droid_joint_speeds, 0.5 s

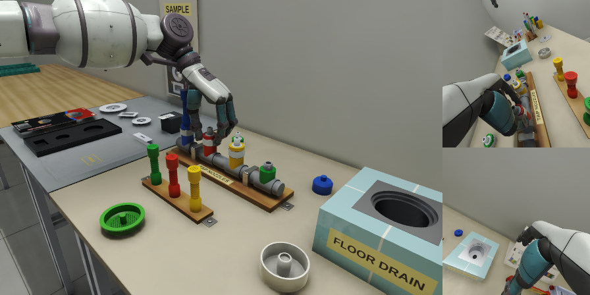R joints 153 31 -78 105 83 -98 72, 695 1 355, 0 0 -100, 100 0 0, 119, tips 21 -14 152, 30 130 154, 6 130 155. L joints -8 110 38 80 141 -71 -73, 716 554 95, 0 0 -100, -38 92 0, 25, tips 35 -34 153, 35 -85 156, 5 -74 153. Torso joints 278. Base. Camera 311 22 379, 57 69 -43, 77 -64 0

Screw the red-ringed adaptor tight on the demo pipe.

[0.00, -0.01, -0.01, -0.01, 0.00, 0.00, 0.00, 0.00, 0.000, 0.000, 0.000, 0.000, 0.000, 0.000, 0.000, 0.000, 0.000, -0.01, 0.01, 0.00, -0.01, 0.00, 0.01, 0.01, 0.60, -0.022, 0.020, 0.000, -0.001, -0.011, -0.002, 0.006, -0.033, 0.003, 0.000, 0.000, 0.000, 0.000]
